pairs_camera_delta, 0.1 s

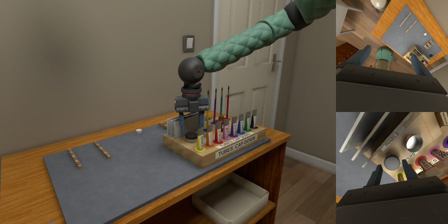R 84 62 773, 3 95 30, 99 -6 9, 55. L -312 -366 442, 3 95 31, 45 -29 84, 110. Camera 403, -3 -95 -31

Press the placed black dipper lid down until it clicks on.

R: position x=+1 y=+0 z=+0 grip=-36 | L: position x=+0 y=+0 z=+0
